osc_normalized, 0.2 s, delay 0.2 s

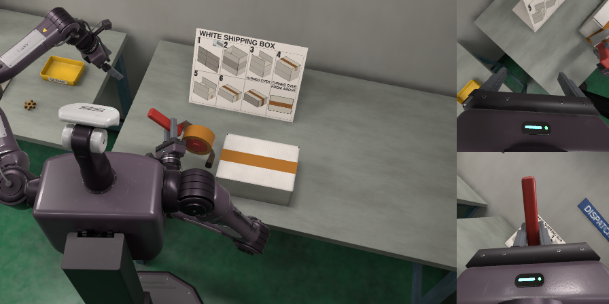R 466 -118 228, 98 4 21, -14 -63 77, 22. L 631 81 331, 20 -41 -89, -90 -44 0, 110. Base. Camera -561 -286 1639, 55 -2 -84, 1 -100 3

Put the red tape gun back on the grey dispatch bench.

[-0.014, -0.090, -0.002, 0.001, 0.005, -0.048, 1.00, 0.000, 0.000, 0.000, 0.000, 0.000, 0.000, -0.99, -0.010, 0.010, 0.044]
